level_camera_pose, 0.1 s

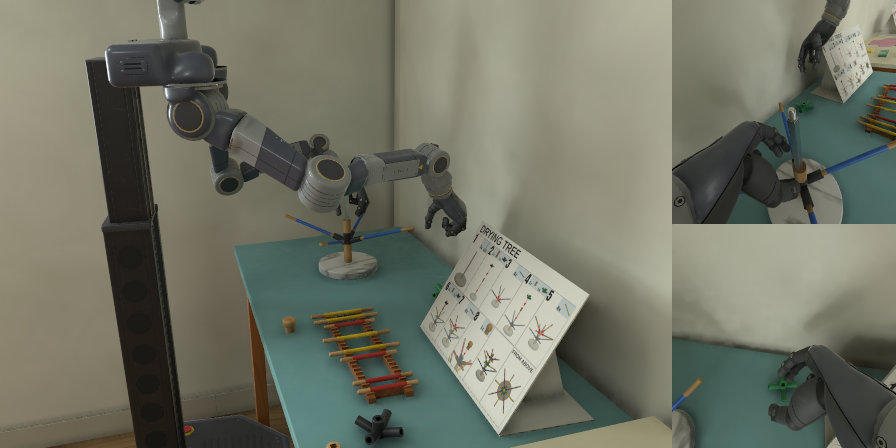R 254 510 1468, -32 84 43, 95 32 7, 41, tips 15 19 125, 24 75 126, 7 75 125, -10 40 66, -21 39 59. L 24 541 1722, -9 89 -46, -96 4 26, 43, tips 15 -18 125, 24 -76 125, 6 -76 125, -10 -40 66, -21 -39 60. Base. Camera 718, -1 32 95, 100 3 0
R564627617468584543595532507041t500500500i500500500m500500500r500500500l500500500 L506635680491589454404504526043t500500500i500500500m500500500r500500500l500500500 B500500500

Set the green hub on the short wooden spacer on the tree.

R566639617481588543598519504041 L507629689488590458404500528043l500500499
